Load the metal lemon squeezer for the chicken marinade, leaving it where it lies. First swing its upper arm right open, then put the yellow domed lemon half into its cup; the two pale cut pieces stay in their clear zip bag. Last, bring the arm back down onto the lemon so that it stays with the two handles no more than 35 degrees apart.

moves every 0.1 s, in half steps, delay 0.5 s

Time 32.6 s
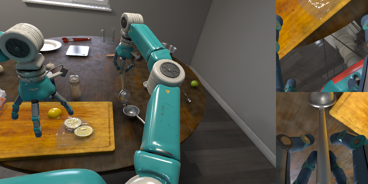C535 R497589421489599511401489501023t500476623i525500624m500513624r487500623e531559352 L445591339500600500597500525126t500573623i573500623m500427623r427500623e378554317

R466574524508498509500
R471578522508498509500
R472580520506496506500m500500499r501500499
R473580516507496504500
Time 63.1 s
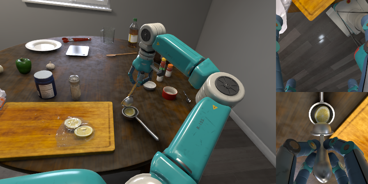C535 R517591397491599510400491502017t500488622i511500624m500519624r481500624e564557336 L387571324500600500597500525126t500573623i573500623m500427623r427500623e331541284

Ri502500500
Ri499500501
hold
Ri497500500
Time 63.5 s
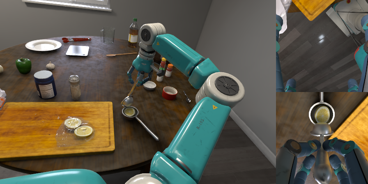C535 R517591397491599510400491502023t500488623i512500623m500524624r476500624e564557337 L387571324500600500597500525126t500573623i573500623m500427623r427500623e331541284

R501498496
R508504490501500503500
R519512481
R533524465503500503500
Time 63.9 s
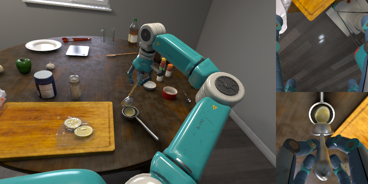C535 R517591397491599510400491502024t500486623i516500623m500524625r476500624e564557337 L387571324500600500597500525126t500573623i573500623m500427623r427500623e331541284

R543538454505500504500
R548550451505500504500
R545556454503500503500
R538556462503500503500
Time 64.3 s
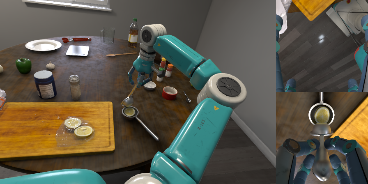C535 R518592396490599511401490502024t500486623i514500623m500524625r476500624e565557336 L386571324500600500597500525126t500573623i573500623m500427623r427500623e331541284

R529552470
R520540477
R513530486
R510526489
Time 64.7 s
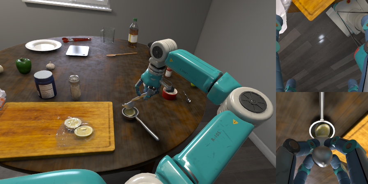C535 R527601387488598514401487502024t500486623i514500623m500524625r476500624e576560326 L387571324500600500597500525126t500573623i573500623m500427623r427500623e331541284

R510526489502500501500t500501501
R508524490
R507518492
R504510495499500502500t500500499m500500499r500500499
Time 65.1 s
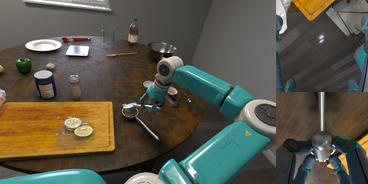C535 R532612381486598515401486502024t500486623i514500623m500524625r476500624e583562317 L387571324500600500597500525126t500573623i573500623m500427623r427500623e331541284

Rr499500499
Rm500501499
hold
Rt500492500i507500500m500497499r503500499
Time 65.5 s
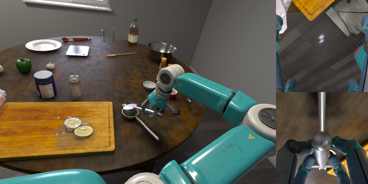C535 R534618379486598516401486502024t500487624i513500623m500524625r476500624e585562314 L387571324500600500597500525126t500573623i573500623m500427623r427500623e331541284

Rt500484500i516500500m500505500r495500500
Rt500477500i523500500m500513500r487500500
Rt500474500i527500500m500522500r478500500
Rt500476500i526500500m500524500r476500500
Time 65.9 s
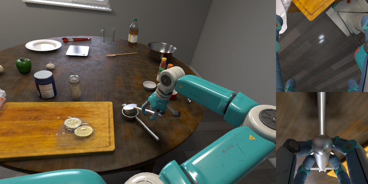C535 R534619379485598515401485502024t500487623i513500623m500524624r476500623e585563313 L387571324500600500597500525126t500573623i573500623m500427623r427500623e331541284

hold
hold
hold
hold
